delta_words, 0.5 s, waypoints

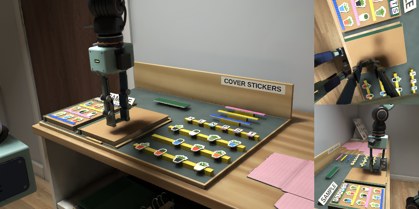R -121 330 880, 0 100 -1, 66 0 75, 36. Camera 400, -2 33 94, 100 6 0

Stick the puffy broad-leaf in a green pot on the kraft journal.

R left 61 down 6 away 26 tipaway 0 close 1
